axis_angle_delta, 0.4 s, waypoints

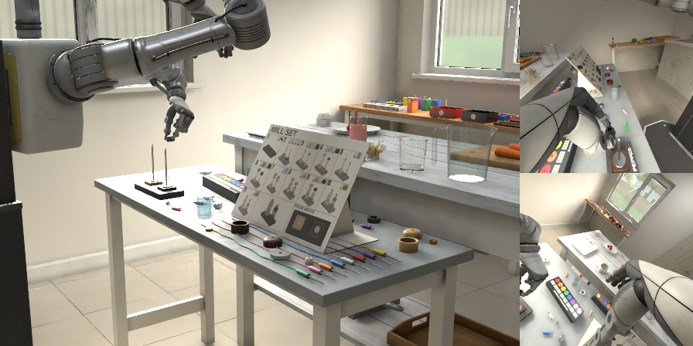R 543 -147 475, 0 0 -100, 100 0 0, 104, tips 9 -10 133, 25 112 135, 7 113 135, -11 113 131. L 563 70 199, -48 0 -88, -1 100 0, 8, tips 16 -33 134, 17 -66 136, 7 -48 68, -11 -46 60. Base. Camera -746 -1566 529, 71 67 -22, 68 -73 0

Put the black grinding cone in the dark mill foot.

right position: 0.0 0.0 0.0; rotation: -0.18 -0.98 0.01 0.1
left position: -1.7 0.2 -1.6; gripper: 0.0; thumb: 0.1 -1.0 -0.3; index: 0.1 1.0 -0.3; middle: 0.0 0.0 0.0; ring: 0.0 0.0 0.0
base: 0.0 0.0 0.0
